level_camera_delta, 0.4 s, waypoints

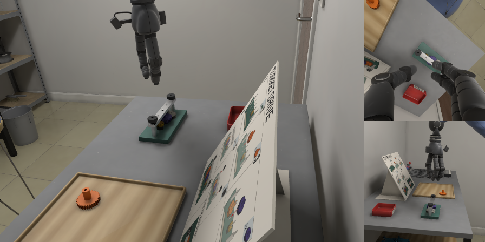R -99 271 775, 1 100 -1, -27 1 96, 34, tips 0 -29 177, 15 27 178, -15 28 178. Base. Camera 1282, -4 48 88, 100 8 0

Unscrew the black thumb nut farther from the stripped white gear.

R494515489500540500501t500500500i500500500m500500500 B500500500
